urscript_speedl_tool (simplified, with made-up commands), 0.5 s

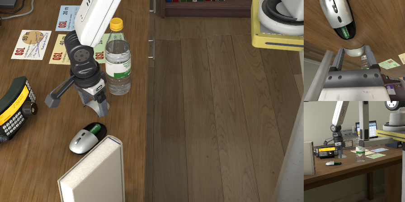R -128 844 874, 10 99 9, -76 1 65, 53. Camera 907, 1 69 73, 100 -1 0

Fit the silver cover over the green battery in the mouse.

speedl(in_tool([0.001, -0.017, 0.010, -0.03, 0.02, -0.24]), a=5)
rq_move(70)
